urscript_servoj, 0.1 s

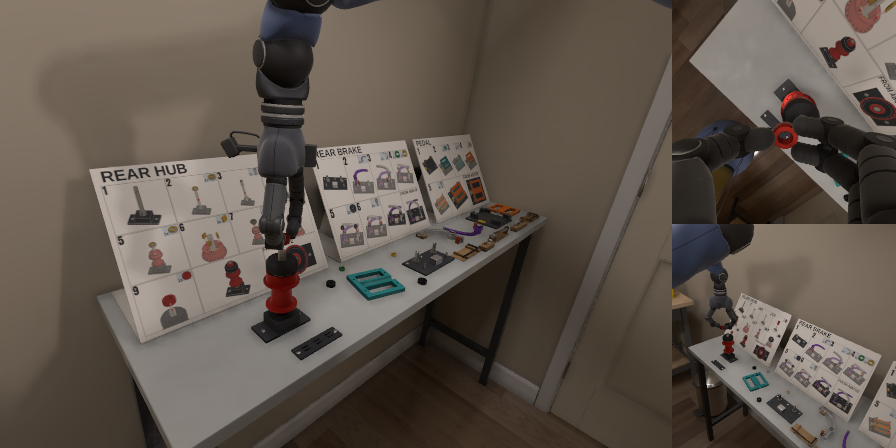R joints 125 34 -130 99 -67 25 -141, 810 -265 187, 0 1 -100, 35 -94 -1, 17, tips 0 -21 158, 15 18 160, -15 19 160. Torso joints 675. Base. Camera 548 162 421, 34 -86 -38, -92 -39 7
servoj([2.1788, 0.5996, -2.2707, 1.7207, -1.1615, 0.4339, -2.4636])
rq_move(227)
set_thumb([0.000, -0.021, 0.158])
set_index([0.015, 0.018, 0.160])
set_middle([-0.015, 0.019, 0.160])
set_torso([0.675])
set_base([0.000, 0.000, 0.0000])

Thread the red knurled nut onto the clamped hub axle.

servoj([2.1914, 0.6201, -2.3021, 1.7297, -1.1528, 0.4286, -2.6236])
rq_move(252)
set_thumb([0.000, -0.014, 0.155])
set_index([0.015, 0.012, 0.157])
set_middle([-0.015, 0.012, 0.157])
set_base([0.000, 0.000, -0.0006])
